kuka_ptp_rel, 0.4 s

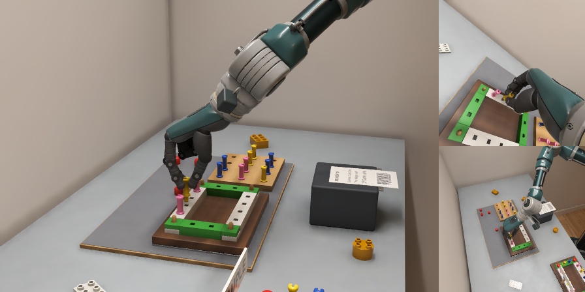R joints 49 112 -80 108 47 -44 85, 328 -619 88, 3 -4 -100, 54 -84 5, 1, tips 14 38 124, 24 54 125, 7 54 125, -10 42 57, -22 41 52. Torso joints 669. Base. Camera 829 74 443, -60 -73 -33, -77 64 0

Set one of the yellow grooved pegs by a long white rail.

PTP_REL {A1 -0.09, A2 -0.21, A3 -0.19, A4 -0.57, A5 0.00, A6 0.43, A7 -0.12}
GRIP(0.0)
SET_little({little_x 0.9, little_y -0.2, little_z 1.2})
